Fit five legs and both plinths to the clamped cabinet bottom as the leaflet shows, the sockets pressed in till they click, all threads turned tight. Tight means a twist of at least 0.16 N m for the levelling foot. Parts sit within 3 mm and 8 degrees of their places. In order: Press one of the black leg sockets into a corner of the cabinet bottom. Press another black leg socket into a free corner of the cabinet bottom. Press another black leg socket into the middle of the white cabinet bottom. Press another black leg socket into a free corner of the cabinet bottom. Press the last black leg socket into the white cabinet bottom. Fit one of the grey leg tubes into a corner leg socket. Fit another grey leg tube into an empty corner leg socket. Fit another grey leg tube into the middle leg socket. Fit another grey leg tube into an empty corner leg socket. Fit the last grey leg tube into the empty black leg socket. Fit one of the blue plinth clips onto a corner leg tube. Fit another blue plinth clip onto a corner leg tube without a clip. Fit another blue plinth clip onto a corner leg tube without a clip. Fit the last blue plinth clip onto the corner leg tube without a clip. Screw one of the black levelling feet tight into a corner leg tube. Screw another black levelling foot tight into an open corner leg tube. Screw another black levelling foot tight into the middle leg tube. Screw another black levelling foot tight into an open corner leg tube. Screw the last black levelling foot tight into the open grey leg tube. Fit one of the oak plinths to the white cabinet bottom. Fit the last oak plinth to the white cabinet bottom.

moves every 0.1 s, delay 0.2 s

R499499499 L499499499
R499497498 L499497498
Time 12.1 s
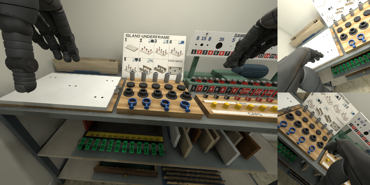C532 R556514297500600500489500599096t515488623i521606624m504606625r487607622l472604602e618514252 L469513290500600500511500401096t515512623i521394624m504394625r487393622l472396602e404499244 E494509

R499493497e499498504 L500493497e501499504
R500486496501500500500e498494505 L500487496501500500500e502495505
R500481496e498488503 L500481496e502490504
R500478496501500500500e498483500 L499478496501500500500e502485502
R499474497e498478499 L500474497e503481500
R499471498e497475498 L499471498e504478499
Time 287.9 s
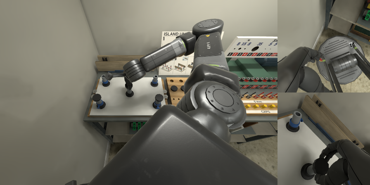C555 R487617349499600499487501599037t515519624i524572625m506572625r490543556l478542551e561549354 L457656224568571484556434450096t515512623i521394624m504394625r487393622l472396602e480618156 E454554

R500500499500556498500e455493504
R499499499500534498500
R499499500499513499500
hold
hold
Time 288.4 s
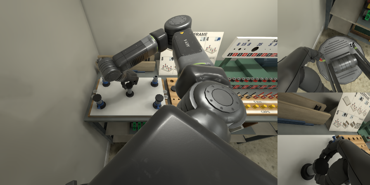C555 R487618349499600501571500571037t515519624i524572625m506572625r490543556l478542551e538548358 L457657224569571484556434450096t515512623i521394624m504394625r487393622l472396602e481618155 E454554

Rt503517497i498491498m500492498e498493500
Rt501507499i499496499m500497499
R499499500500499499500t500499500i500501500m500501500e497490500
R499500500500496500500t500499500e498493499
R499499500500489500500t500499500i500502500m500502500e502493499
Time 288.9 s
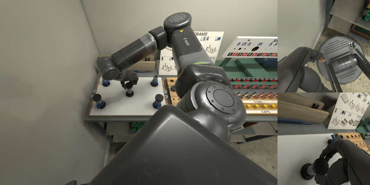C555 R487617349499600500572501569038t515519625i524572625m506572625r490543556l478542551e537546358 L457656224569571484556434450096t515512623i521394624m504394625r487393622l472396602e480618155 E454554

R499499500500480500500t500498500i500502500m500502500
R499500500500464500500t500496500i500505500m500505500r500500501
R499500500500450500500t500494500i500507500m500507500r500497503l500500503
R499499500500442500500t500496500r500498506l501498505
R499499500500440500500r500499504l501498506
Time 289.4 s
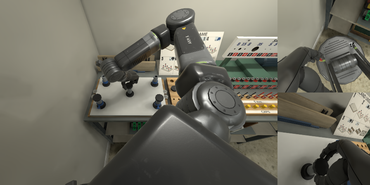C555 R487618349499600500551501586045t515516625i524576625m506575625r490543556l478542551e541544358 L457656224569571484556434450096t515512623i521394624m504394625r487393622l472396602e481618155 E454554

R499500500500439500500r500500503l500499503
R498499500500440500500r500500502l500500502
R498499500500443501500t500501500r500500502l500500502
R498499500500447501500r500500502
R499500500500453501500r500500502
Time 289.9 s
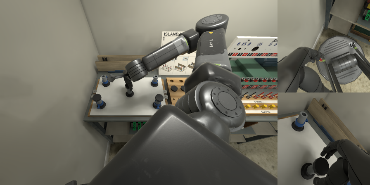C555 R487618349501600499457501590055t515512625i524581625m506581625r490540562l478540557e569546351 L457656224569571484556434450096t515512623i521394624m504394625r487393622l472396602e480618155 E454554

R498499501500458501500r500500502l501499501
R498499501499461501500r500500502
R498499501500462500500
R499499501500462500500
R499499500500461500500
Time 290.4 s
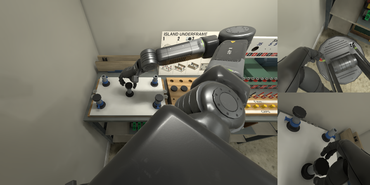C555 R487618349501600499406501533054t515512625i524581625m506581625r490540565l479539559e585550342 L457656224569571484556434450096t515512623i521394624m504394625r487393622l472396602e480618156 E454554

R498500500500461500500
R498500499500458501500
R498499499500454500500e476500515 Le501499500
R499499499500449500500
R499500499499444500500
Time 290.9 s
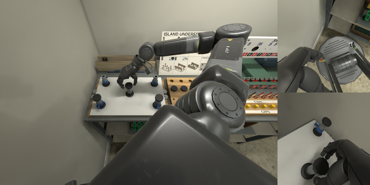C555 R487618349501600500405501469054t515512625i524581625m506581625r490540566l479539559e580548345 L457656224568571484556434450096t515512623i521394624m504394625r487393622l472396602e480618156 E454554

R499500499499440500500
R498499499500439500500e448498520
R498499499500453500500
R499499500500475500500
hold
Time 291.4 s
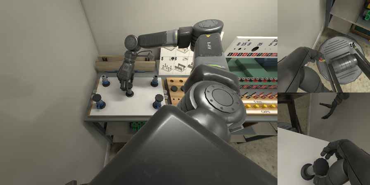C555 R487618348500600500467500405054t515512625i524581625m506581625r490540566l479539559e561549354 L457656224568571484556434450096t515512623i521394624m504394625r487393622l472396602e480618155 E454554

hold
hold
Rt500503500i500497500m500497500
Rt500505500i500495500m500495500
Ri500495500m500495500
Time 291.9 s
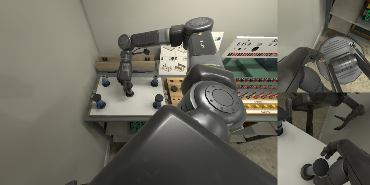C555 R487618348500600500489500401054t515512625i524581625m506581625r490540566l479539559e556549355 L457656224568571484556434450096t515512623i521394624m504394625r487393622l472396602e480618155 E454554

Rt500505500i500495500m500495500
R499499500500501500500t500504500i500495500m500495500
Rt500504500i500495500m500495500
R498499500500502500500t500499500i500495500m500498500
R498500499500505500500t500505499i500499500
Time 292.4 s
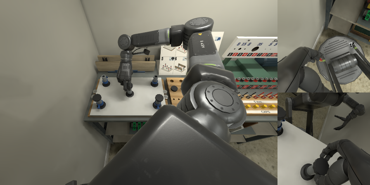C555 R487618348500600500488500401041t515518625i524574625m506574625r490540566l479539559e556549355 L457656224568571484556434450096t515512623i521394624m504394625r487393622l472396602e480618155 E454554

R498500499500514499500t501513497i499496499m500496498r500500498l500500498
R499500500500526499500t501520496i499494499m500493498r500500497
R499500500500543500500i499492498m500491497l501500497
R499500500501555500500t502518496i499490498m500490497r500500497e548500481
R499499500500559500500r500500497l501501497
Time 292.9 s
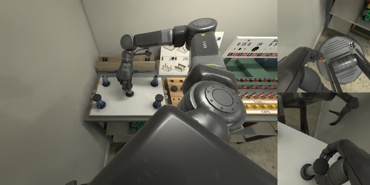C555 R487618348501600500471500404038t515520624i524573626m506573625r490540564l479539558e561549354 L457656224569571484556434450096t515512623i521394624m504394625r487393622l472396602e481618155 E454554

R498499500500556500500
R498499501500550501500t503518496r500500497l500500498
R498499501501544500500l500500498
R499499501500540500500r500501497l500500498
R499500500500538500500
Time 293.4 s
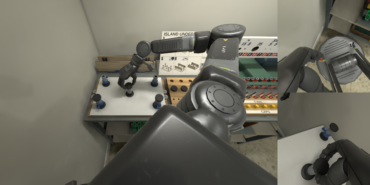C555 R486618348501600500407501463038t514520624i524572625m506573625r490540560l479540554e580550345 L457656224568571484556434450096t515512623i521394624m504394625r487393622l472396602e480618155 E454554

R499500500500538500500l500501498
R498500500500538499500
R498500501500539499500r499501499
R499500501500541500500
R499500501500544500500
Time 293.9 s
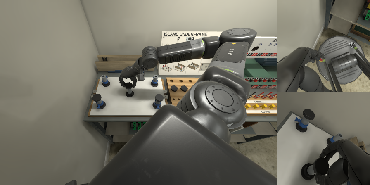C555 R487618349500600500404500527038t515520624i524572625m506573625r490541557l479541552e585551341 L457656224568571484556434450096t515512623i521394624m504394625r487393622l472396602e480618156 E454554

R499500500500548500500r500501499l500501500e468498521
R498500500500554499500
R499501501500561499500
R499501500500561499500e434502528
R499501500500555499500
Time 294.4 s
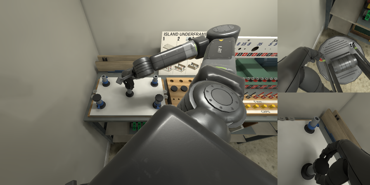C555 R487618349499600499448500585038t515520624i524572625m506573625r490542556l478542551e574551349 L457656224568571484556434450096t515512623i521394624m504394625r487393622l472396602e480618156 E454554

R499501500500546499500
R500501500499538499500t505519496r500501500
R500501500499530499500
R500501500499524499500t508519496e480503502
R500501499499515499500
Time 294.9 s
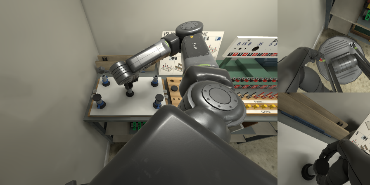C555 R487618349499600501530500595037t511520624i525571625m507573625r490543556l478542551e549553357 L457656224569571484556434450096t515512623i521394624m504394625r487393622l472396602e481618155 E454554

Rt510519496
hold
R500501500t512519496i497491498
R500501500500501500500
hold
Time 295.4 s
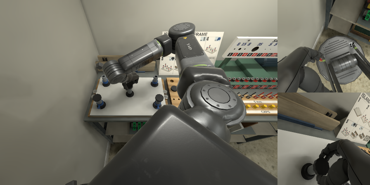C555 R487618349500600500550500587037t511520624i525572625m506573625r490543556l478542551e543554357 L457656224569571484556434450096t515512623i521394624m504394625r487393622l472396602e481618155 E454554

hold
Rt507513498i498493499m499495499
R498500501t501503500i500498500m500499500
Rt500499500i500501500m500501500
R498499501t500499500i500501500m500502500
R498491500t501498500i500502500m500502500
R499483501t501498500i500502500m500503500e501488500
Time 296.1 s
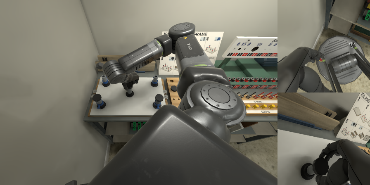C555 R487618349500600500550500586040t512518624i525574626m506573625r490543556l478542551e543554358 L457656224569571484556434450096t515512623i521394624m504394625r487393622l472396602e480618156 E454554

R502481503500499500500t501494500i500507500m500507500r500499502l500499501e507483500
R507486507500496500500t501492500i499509500m500509500r500500504l500500503e514484498
R517491515500491500500t502494500i499508500r500499504l500499504e534488495
R528494523500486500500m500504500l501497504
R542497529499480500500r500497504l501498505
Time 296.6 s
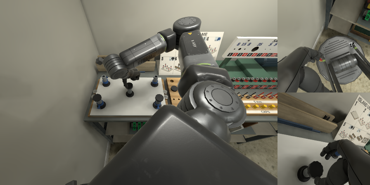C555 R489612351499600500548500588055t513511624i524582626m506582625r490543559l478541553e546549357 L457656224569571484556434450096t515512623i521394624m504394625r487393622l472396602e481618156 E454554

R552498531500476500500r500498505
R559500529500473500500
R562501525501471500500l500500502
R564503519501470499500r500500501e583510417
R565505513501471499500r500500501e567506412
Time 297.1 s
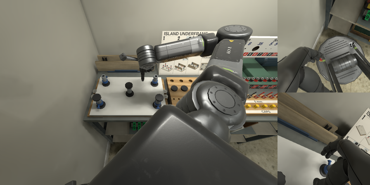C555 R512611364499600499513501599059t515510624i524584626m506584625r490540565l479539559e582549343 L457656224568571484556434450096t515512623i521394624m504394625r487393622l472396602e480618155 E454554

R566507508500470500500
R566509503500471500500
R563510498501472500500
R558511493501474500500
R551512491501477500500e504458468
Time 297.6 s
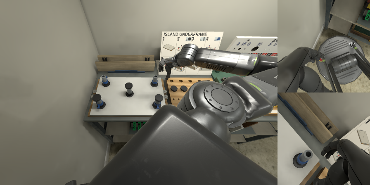C554 R543615369500600499464501593060t515509624i524584626m506584625r490540566l478539560e612552304 L456656224569571484556434450096t515512623i521394624m504394625r487393622l472396602e480618156 E454554

R547513490501480500500e501469477
R543514489501482500500e503496475
R541519486500483500500e506523470
R536525483500484500500e505537471
R526527485500488500500e502534481
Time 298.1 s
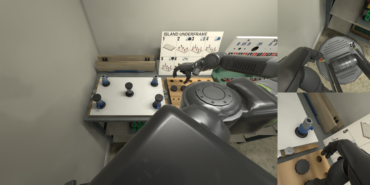C555 R569622365500600500435500576060t515509624i524584626m506584625r490540566l478539560e616539287 L456656224569571484556434450096t515512623i521394624m504394625r487393622l472396602e480618156 E454554

R513524491500492500500e501523489
R504515496
hold
hold
hold
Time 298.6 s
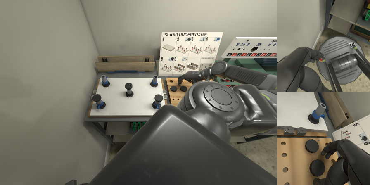C554 R578633360499600500424500565060t515509624i524584626m506584625r490540566l478539560e617553279 L456657225569571484556434450096t515512623i521394624m504394625r487393622l472396602e479619156 E454554

hold
R499499500
R499501501t500505500i500496500m500496500
R499505501t500506500i500495500m500495500
R498509501m500495500
R498511501501500499500t500504500i500495500m500495500
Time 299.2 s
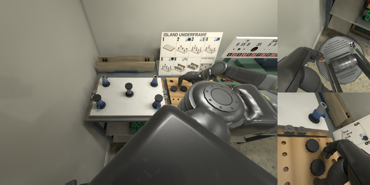C554 R578634360500600499424500565056t515512624i524582626m506582625r490540566l478539560e617553280 L456657224568571484556434450096t515512623i521394624m504394625r487393622l472396602e479618156 E454554

R498510500t500504500i500495500m500495500
Ri500495500m500495500
Rt500504500i500495500m500495500
Rt500504500i500494500m500495500
R499499500500499500500t500499500i500494500m501500500
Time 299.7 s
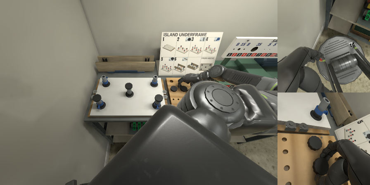C554 R578638360501600500424500565042t515518624i524575626m506575625r490540566l478539560e617555281 L456657224568571484556434450096t515512623i521394624m504394625r487393622l472396602e479618156 E454554

Rt501505499i500498499m500498499l501500499
R499496500t501513498i499496498m500495498r500500497l501500497
R499489500t502517497i499494498m499493498
R498480500t501516497i499492499r500500497
R498474500t501517497i499491499m500492498r500500497l501500497
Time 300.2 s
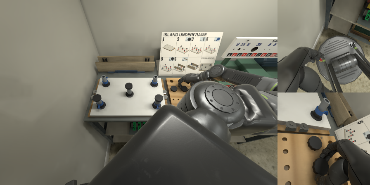C554 R578638360500600500424500565039t515519624i524573625m506573625r490540564l479539558e617555281 L456657224568571484556434450096t515512623i521394624m504394625r487393622l472396602e479618156 E454554

R497473500500498500500
R494479501500492500500r500500497
R490485502500484500500r500500497l500500498
R484488503500474500500
R478487504499465500500r500501497l500500498
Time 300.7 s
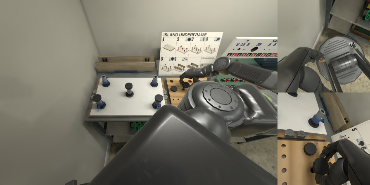C554 R577627360500600501420500559038t515520624i524573625m506573625r490540560l479539555e617551279 L456657225569571484556434450096t515512623i521394624m504394625r487393622l472396602e479618156 E454554

R473486504499458500500
R471485505500454500500
R471486504500452500500r499501499l500501499
R470487504500451500500
R470487504500450500500e481500553
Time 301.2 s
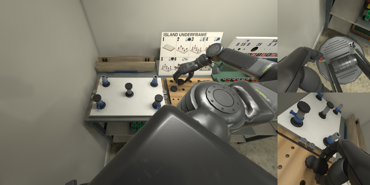C554 R566621362500600501400500500037t515520624i524573625m506572625r490541557l479539552e615555293 L456657224568571484556434450096t515512623i521394624m504394625r487393622l472396602e479618156 E454554

R470487505500451500500r500502499l500501499
R471488504500451500500
R471488504500451499500
R471490504500452499500
R470490504499452499500
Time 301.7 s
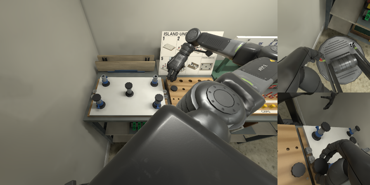C555 R553614363499600501433500426037t515520624i524573625m506572625r490543556l478541551e606553318 L456656224568571484556434450096t515512623i521394624m504394625r487393622l472396602e480618156 E454554

R470490504499451500500
R471491505500451500500
R471492505500451500500
R472493504500453499500
R474495503500458499500e470494522
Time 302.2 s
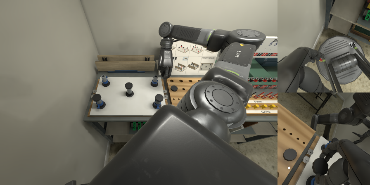C555 R539610366499600500509500400037t515520624i524573625m506572625r490543556l478541551e589550338 L457656224568571484556434450096t515512623i521394624m504394625r487393622l472396602e480618155 E454554

R478497503500466500500e477494515
R484499502500475500500e483495510
R490502501500484500500
hold
hold
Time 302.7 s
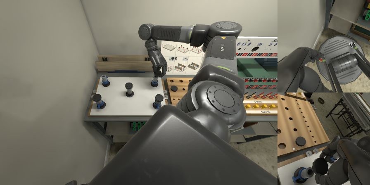C555 R529609367500600500564500423037t515520624i524573625m506572625r490543556l478541551e575548348 L457656224569571484556434450096t515512623i521394624m504394625r487393622l472396602e480618155 E454554

hold
R499503507499500499500
R499506512497500499500
R498509511
R498510505499500499500
R499511500
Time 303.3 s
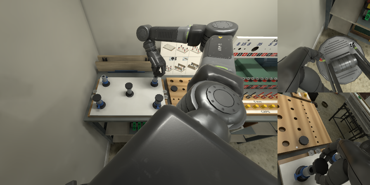C555 R529611369500600498567498426037t515520624i524573625m506572625r490543556l478541551e572549350 L457656224568571484556434450096t515512623i521394624m504394625r487393622l472396602e480618156 E454554

R499511499500501500500
R499508500500510500500
R499503500500521500500
R499501500500539500500
R499501500500554500500
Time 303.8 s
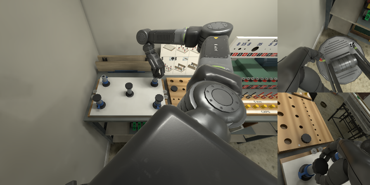C555 R529616370501600497564497423037t514520624i524573625m506572625r490543556l478541551e571550350 L457656224568571484556434450096t515512623i521394624m504394625r487393622l472396602e480618155 E454554

R499501501500564500500
R499501501500566500500
R499501500500566500500
R499501500500566500500
R499501500500566501500e545501460
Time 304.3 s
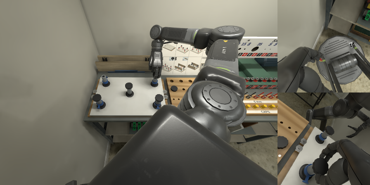C555 R529616370498600498485498401037t514520624i524572625m506572625r490543556l478541551e580551345 L457656224568571484556434450096t515512623i521394624m504394625r487393622l472396602e480618155 E454554

R499501500500565501500 Le500500500
R499501500500566501500e541503452 Le500499501
R499501500500564501500
R498501500500556501500
R499501499500546501500
